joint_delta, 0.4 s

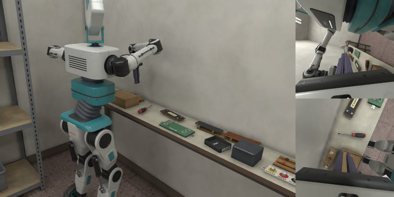R joints 107 5 -106 82 -75 86 -23, 464 -9 995, 3 -13 -99, -99 -10 -2, 14. L joints 65 81 -82 120 -11 61 10, 298 120 1097, -19 -98 -9, -35 15 -93, 0. Torso joints 390. Base. Camera -912 -1180 1518, 74 57 -34, 62 -78 4

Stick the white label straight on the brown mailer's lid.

R444377522343512461582500 L348530441509614306236499 B500500500
